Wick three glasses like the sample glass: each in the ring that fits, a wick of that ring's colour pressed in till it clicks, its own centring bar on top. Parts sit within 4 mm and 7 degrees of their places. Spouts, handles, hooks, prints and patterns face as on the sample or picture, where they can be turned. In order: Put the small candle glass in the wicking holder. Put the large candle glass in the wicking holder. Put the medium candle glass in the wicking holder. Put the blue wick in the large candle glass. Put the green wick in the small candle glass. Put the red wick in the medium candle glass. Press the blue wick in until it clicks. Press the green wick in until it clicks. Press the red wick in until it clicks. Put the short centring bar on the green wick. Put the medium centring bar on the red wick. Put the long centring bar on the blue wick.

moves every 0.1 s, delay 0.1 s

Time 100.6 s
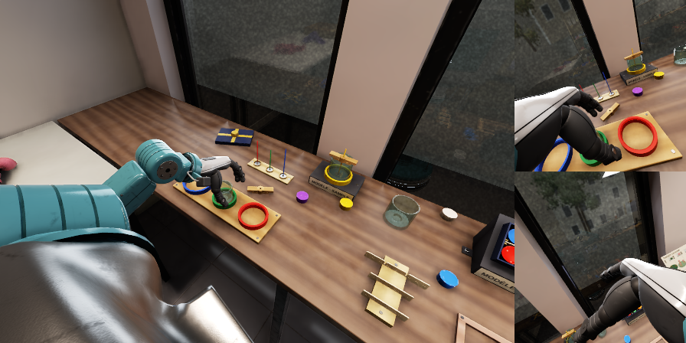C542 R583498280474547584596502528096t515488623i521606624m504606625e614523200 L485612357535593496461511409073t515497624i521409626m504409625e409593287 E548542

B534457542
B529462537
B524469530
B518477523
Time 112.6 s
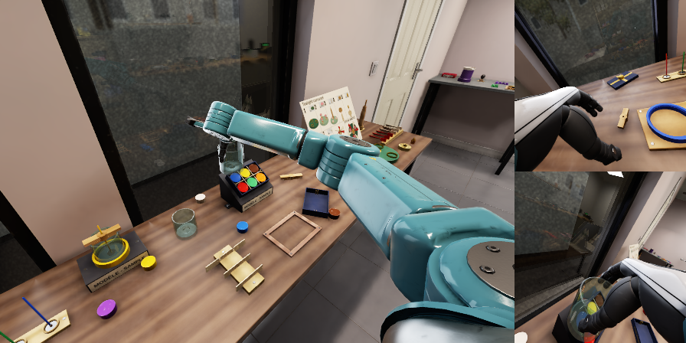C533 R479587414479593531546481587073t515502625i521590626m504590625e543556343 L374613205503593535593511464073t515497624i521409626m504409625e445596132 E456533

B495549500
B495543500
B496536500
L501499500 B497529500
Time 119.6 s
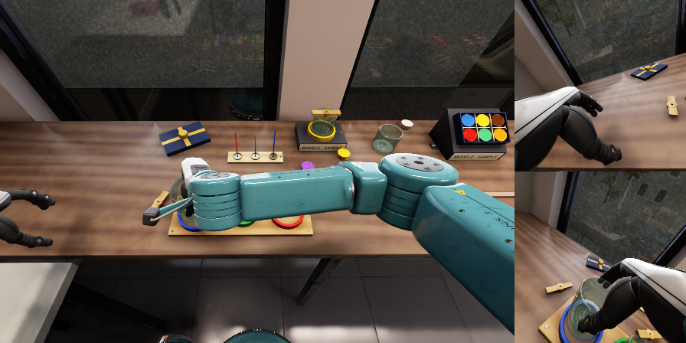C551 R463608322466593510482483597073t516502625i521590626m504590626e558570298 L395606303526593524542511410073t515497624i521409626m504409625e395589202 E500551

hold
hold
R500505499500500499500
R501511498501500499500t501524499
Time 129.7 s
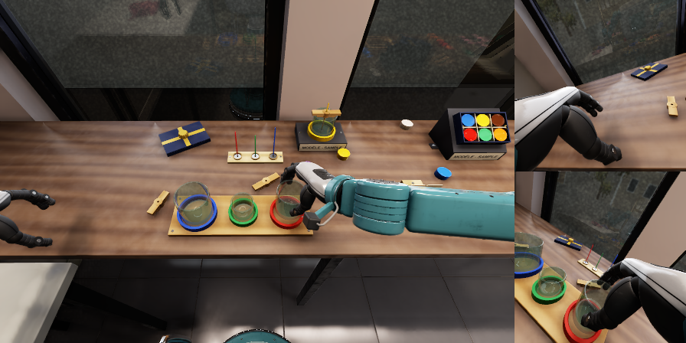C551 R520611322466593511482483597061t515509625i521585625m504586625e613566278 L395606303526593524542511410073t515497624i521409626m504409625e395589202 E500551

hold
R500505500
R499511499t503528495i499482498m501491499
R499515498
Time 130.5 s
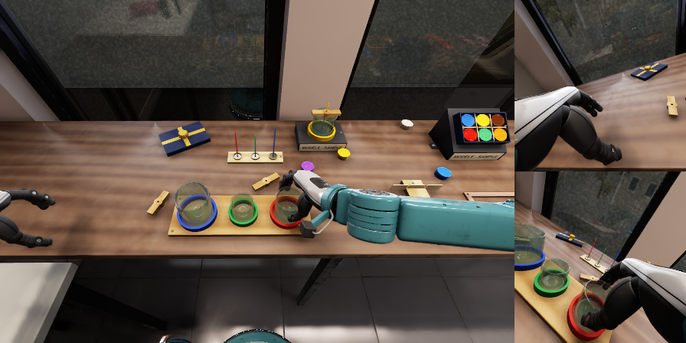C551 R520617322466593511482483597061t516510624i521585625m504586625e612569277 L395606303526593524542511410073t515497624i521409626m504409625e395589202 E500551

R500500500500499500500t502521498i500486499m500493500
Rt500507500i500495500m500498500
R500500500500499500500t500499500i500501500m500501500
Rt500499500i500502500m500502500
Rt500499500i500502500m500502500
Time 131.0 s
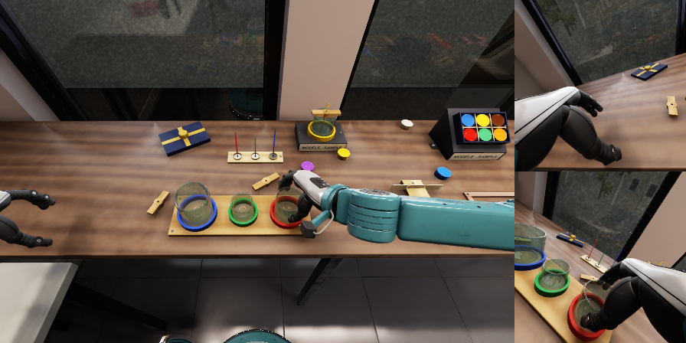C551 R520617322466593510481482597064t516507624i521586625m504586625e612569277 L395606303526593524542511410073t515497624i521409626m504409625e395589202 E500551

Rt500499500i500502500m500503500
Rt500494500i500505500m500505500
Rt500489500i500510500m500510500
Rt500491500i500508500m500508500
Ri500504500m500504500
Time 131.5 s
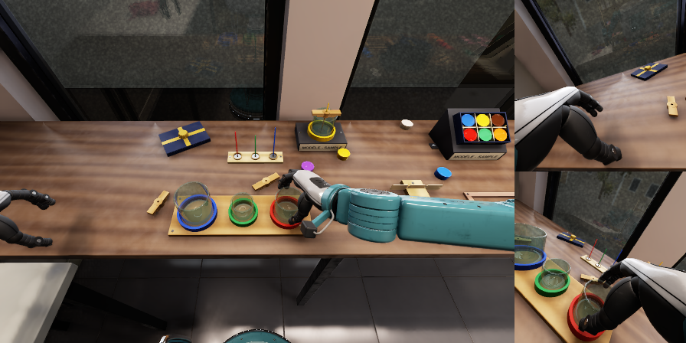C551 R520617322466593510481482597077t516501625i521593626m504593625e613569277 L395606303526593524542511410073t515497624i521409626m504409625e395589202 E500551

R500498501
R500489502499503500500t500501500
R500479505498507500500
R498478517498509501500e491491514
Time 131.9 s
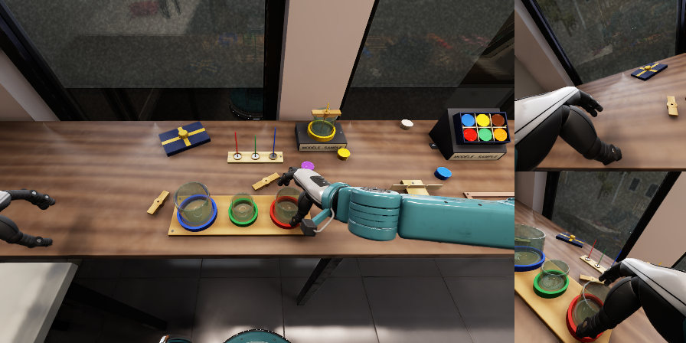C551 R520615322466593510483483597086t516496624i521597625m504597625e612568278 L395606303526593524542511410073t515497624i521409626m504409625e395589202 E500551

R495481531498511501500e486492519
R495483541498512500500e479492522
R495485545498513500500e477493522
R495489540499512501500t499504501e479495518
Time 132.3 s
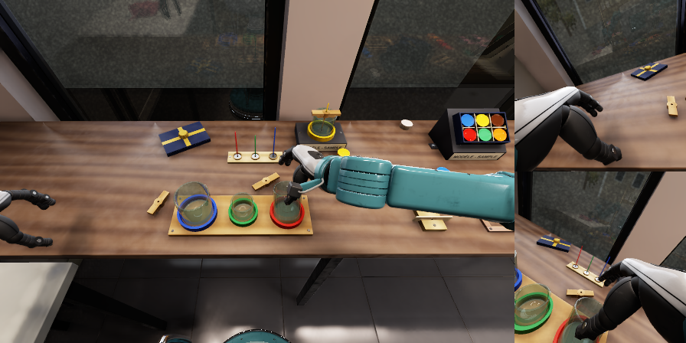C551 R518607334467594512498486599088t516494624i521597625m504597625e606565285 L395606304526594524542511410073t515497624i521409626m504409625e395589202 E500551

R496494530499509501500
R498504518500505500500t499503500
R499512508t499500500
R500511502t500499500
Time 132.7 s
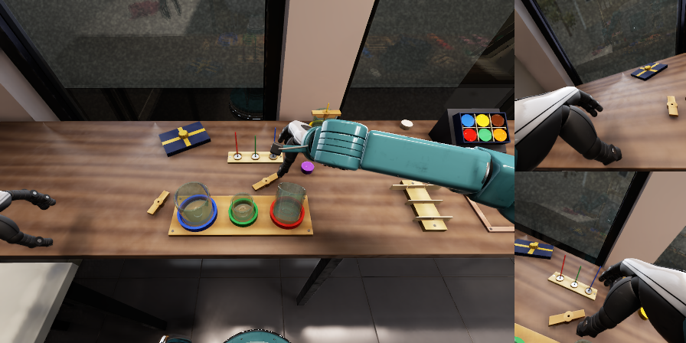C551 R517604347468594515511488599084t515498625i521597625m504597625e599564291 L395607304526594524542511410073t515497624i521409626m504409625e395589202 E500551

hold
hold
hold
Rm501499500
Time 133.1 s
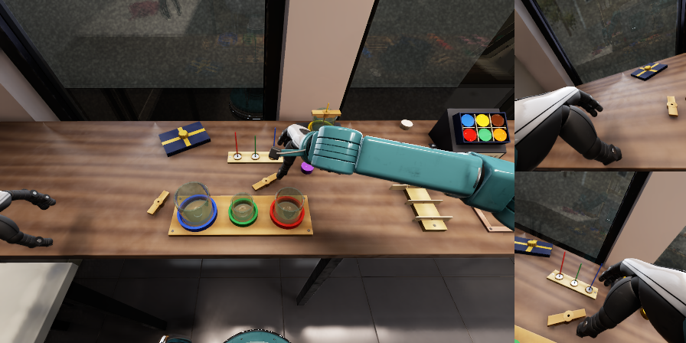C551 R517607348468594515512488599085t515497625i521597625m504597625e599566290 L395606304526593524542511410073t515497624i521409626m504409625e395589202 E500551

Rt500498500i499502500m500489499
Rt500495499i497506499m501464486
Rt500492499i495508499m501451462
Rt500493498i495506498m502462455
Rt500495499i497503499m501483468
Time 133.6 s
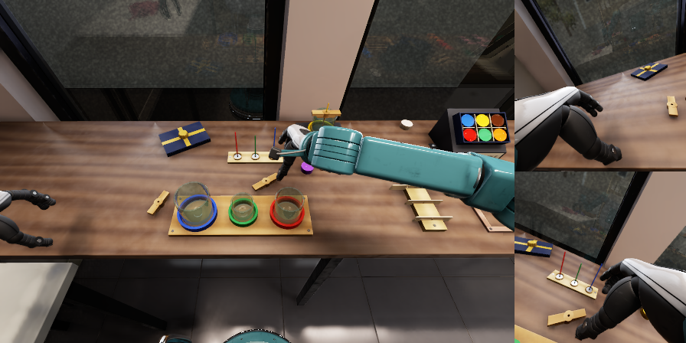C551 R517607348468594515512488599074t515493624i518602625m505561610e599566290 L395606304526593524542511410073t515497624i521409626m504409625e395589202 E500551

hold
Rm501499493
hold
Rm500500497
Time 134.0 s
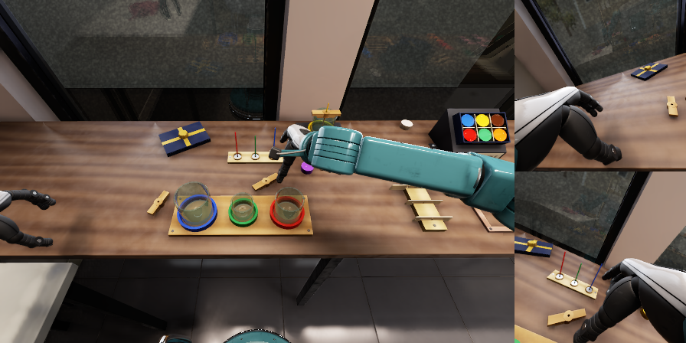C551 R517607348468594515512488599072t515487623i515606624m506544577e599566290 L395606304526593524542511410073t515497624i521409626m504409625e395589202 E500551

R500498500500501500500
R500495501499502500500
R499492503499503500500t500505502i500489502
R499489505500504500500t500510501i500484500
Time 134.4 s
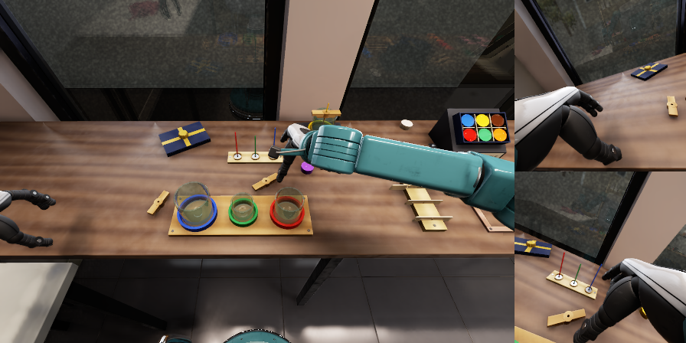C551 R517606348468594515513488598072t515488623i515605624m506544574e598565291 L395606304526593524542511410073t515497624i521409626m504409625e395589202 E500551

R499488509500504501500t500511501i500484496
R499488513499505501500t500511500i500488489
R498489516499505500500t500510496i501488484
R497489518499504500500t500511489i501489487
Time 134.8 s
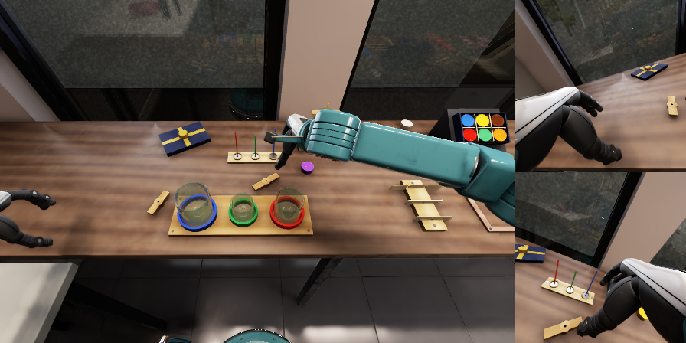C551 R516602351468593516519489598050t515499624i515585620m506544574e596564293 L395606304526593524542511410073t515497624i521409626m504409625e395589202 E500551

R498491520499504500500t501512483i501490493e489491509
R498493520499504500500t501510486i501491499
R497494520500504500500t501511492i502488500
R497496520500504500500t501510497i501495500
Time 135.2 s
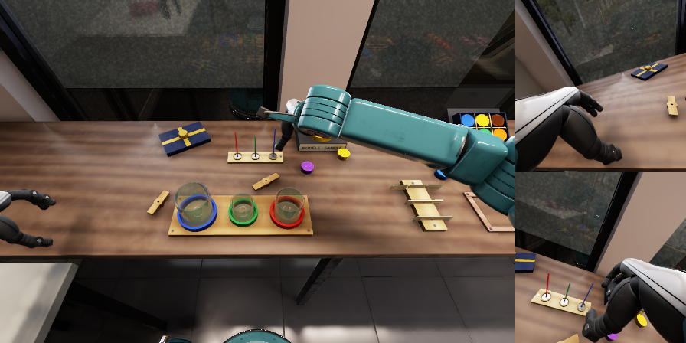C551 R515598359469594517525491596030t516513612i517573608m506544574e591560297 L395606304526594524542511410073t515497624i521409626m504409625e395589202 E500551

R497497520500504500500t501511499i501495500
R498500519500504500500t501509500i500497500
R499503517499505501500
R499505513499504501500t500498499i500498499
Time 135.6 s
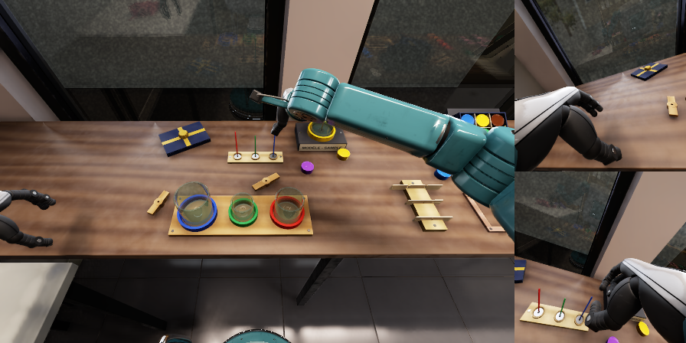C551 R514597368471594518531491595012t517527607i518564608m506544574e585559299 L395606304526594524542511410073t515497624i521409626m504409625e395589202 E500551

R499507510500502500500t500501498i501494497m500500498
R499510507t500501500i500499500m501500500
R499511504t500503501i500501501m500500501
R500509502t500502499i500499500m500500501
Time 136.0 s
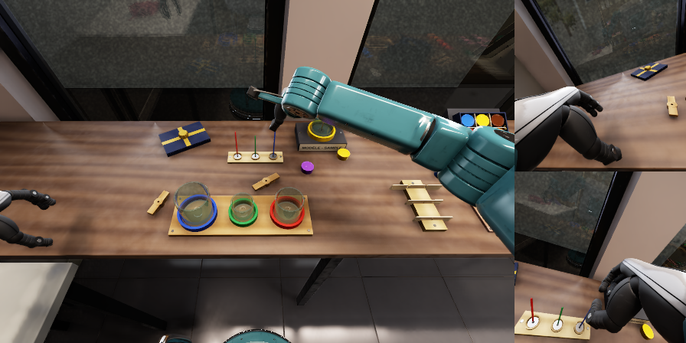C551 R514600373471594518534492594008t518529606i519560606m506544573e581560300 L395606304526594524542511410073t515497624i521409626m504409625e395589202 E500551

R500506501t500501500i500501500
Rt500501500
Ri499502501
hold
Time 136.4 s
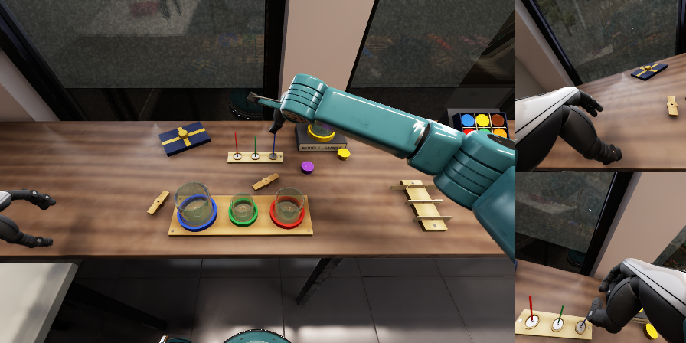C551 R513602373471594518534492594007t518531606i518562607m506544574e580562300 L395606304526593524542511410073t515497624i521409626m504409625e395589202 E500551

hold
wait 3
R500507499e500500500
R500515499500501500500e500504499
R500518499
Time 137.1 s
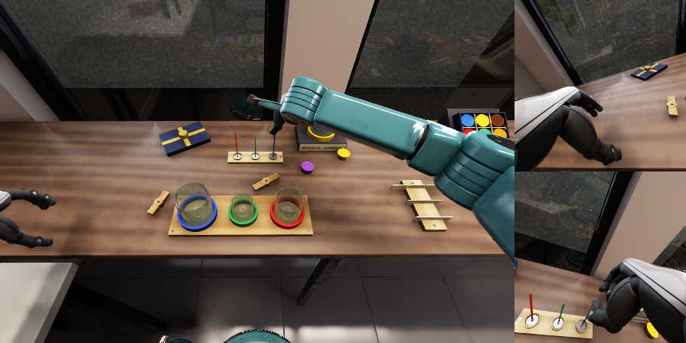C551 R514604373471594519535492593007t518531606i518562608m506544574e580562300 L395606304526593524542511410073t515497624i521409626m504409625e395589202 E500551

R499516499
R500509500
hold
hold
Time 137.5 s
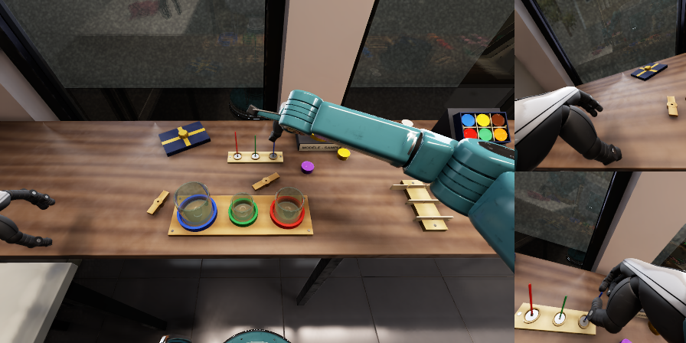C551 R513609373471594519535492593007t518531606i518562608m506544574e580564299 L395606303526593524542511410073t515497624i521409626m504409625e395589202 E500551

Rt500503500i500497500
Rt500505500i501495500
Ri501495500
Ri501495500
Ri500495500
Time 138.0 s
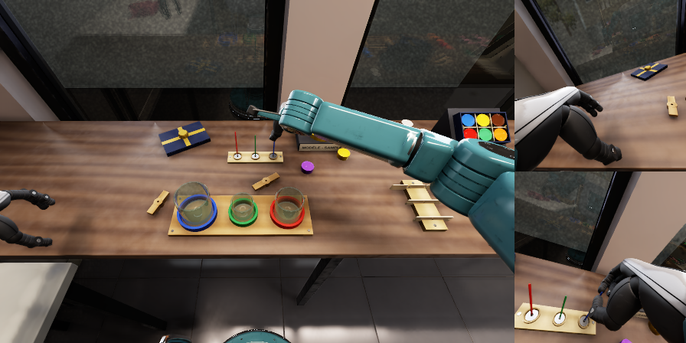C551 R513609373471594519535492593000t518536606i519558608m506544574e580564299 L395606303526593524542511410073t515497624i521409626m504409625e395589202 E500551

Rt500501500i500495500
Rt500502500i500495499
Rt500503500
Rt500499499i500499499
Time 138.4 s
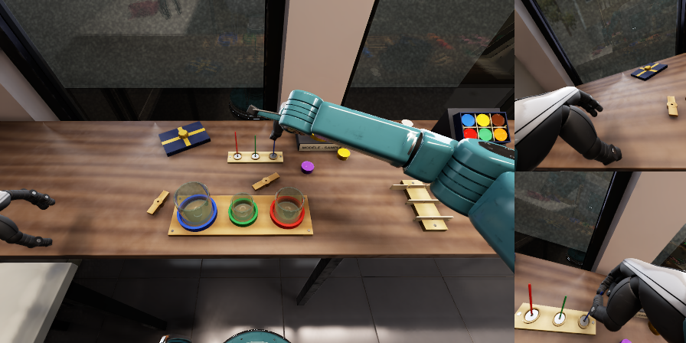C551 R513609373471594519535492593000t518537607i519553608m506544574e580564299 L395606303526593524542511410073t515497624i521409626m504409625e395589202 E500551

Rt500501498i500497498m500500499
Rt501503497i501496497m500500497
Ri501496498
Rm500500497
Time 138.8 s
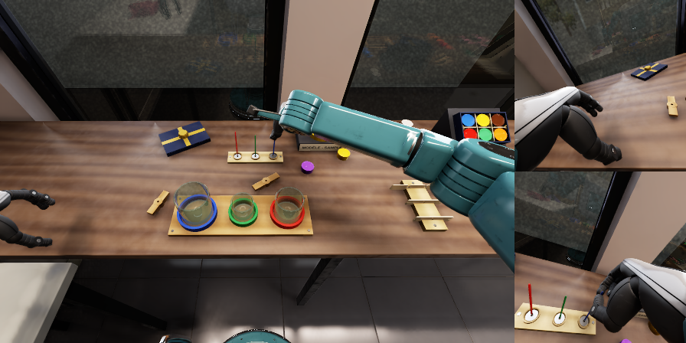C551 R513609373471594519535492593000t518537605i519552607m506544572e580564299 L395606303526593524542511410073t515497624i521409626m504409625e395589202 E500551

Rm500500497
Rm500500497
Rm500500497
hold
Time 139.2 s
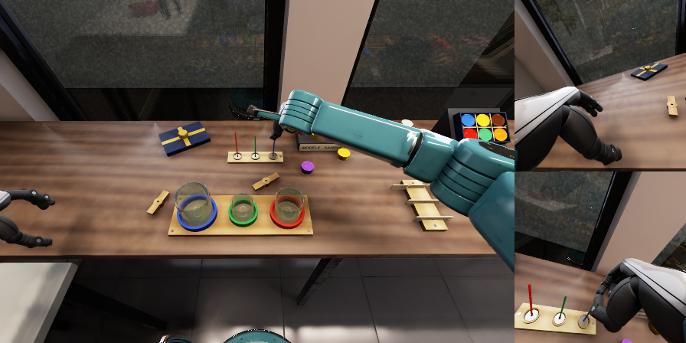C551 R513609373471594519535492593000t518537605i520552607m506544568e580564299 L395606303526593524542511410073t515497624i521409626m504409625e395589202 E500551

R500498500m500500497
R500488500
R500476500m500500497
R500471500
R500474500
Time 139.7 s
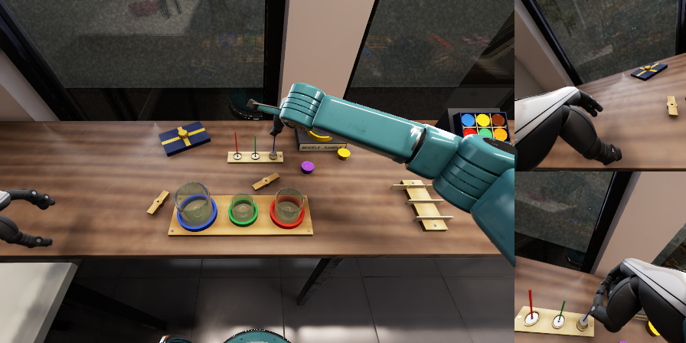C551 R514604373471594519535492593000t518537605i520552607m506544565e580562300 L395606303526593524542511410073t515497624i521409626m504409625e395589202 E500551

R500483500m500501498
hold
hold
hold
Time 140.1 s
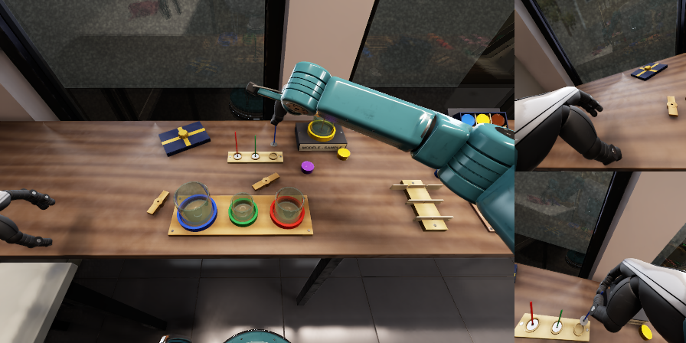C551 R514597373471594519535492593000t518537605i520552607m506544563e581559300 L395606303526593524542511410073t515497624i521409626m504409625e395589202 E500551

R493497493500495500500e503496500
R485494486500489500500e505495500
R480491480500485500500e505496500
R477491476500483500500e504497500
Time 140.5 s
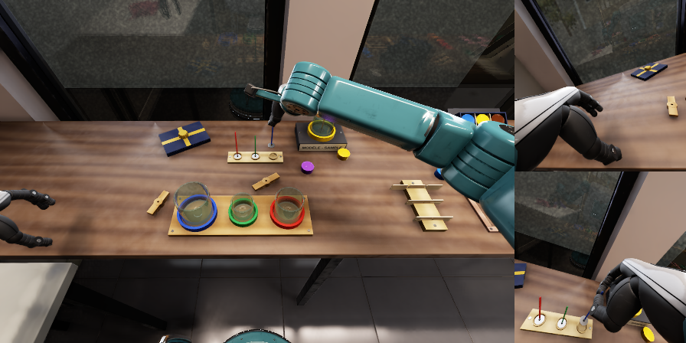C551 R511596371470594517530492595000t518537605i520552607m506545562e582558300 L395606303526593524542511410073t515497624i521409626m504409625e395589202 E500551

R474489475500482500500e503496500
R474489474500481500500e501495501
R473489474500481500500
R474489474500481500500
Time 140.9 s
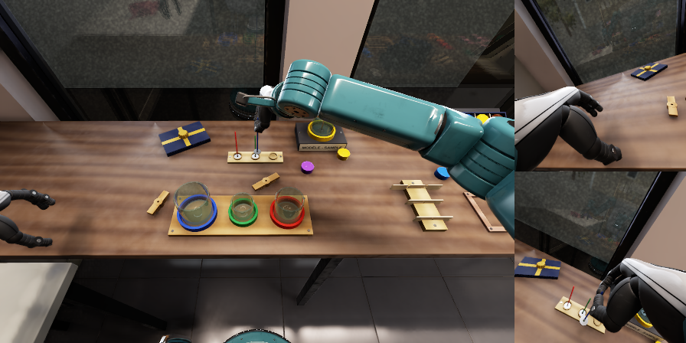C551 R500591359466594508502492600000t518537605i520552607m506545562e583556301 L395606303526593524542511410073t515497624i521409626m504409625e395589202 E500551

R474489474500481500500
R474489475500481500500
R473489475499481500500
R473488474499481500500
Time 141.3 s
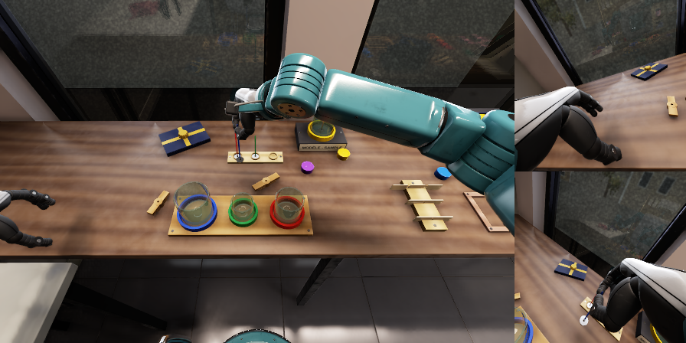C551 R489587348466594499474491596000t518537605i520552607m506545562e581555302 L395606303526593524542511410073t515497624i521409626m504409625e395589202 E500551

R474489474500481500500
R474489475500482500500e488491504
R474490476500483500500e486491504
R475491477500484500500
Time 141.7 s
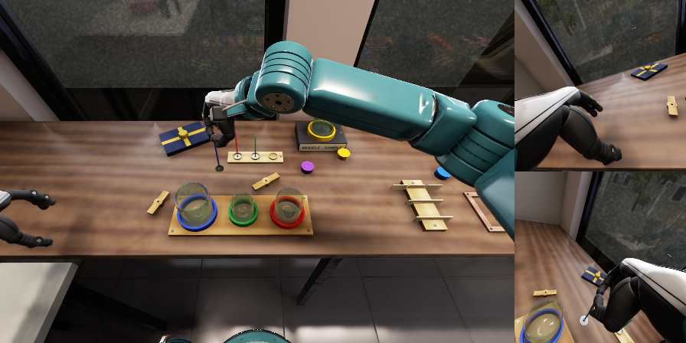C551 R477582336468594490449492585000t518537605i520552607m506545562e576552303 L395606304526594524542511410073t515497624i521409626m504409625e395589202 E500551

R477495477500483500500
R478498479500483500500
R483503484500486500500
R489509489500491500500
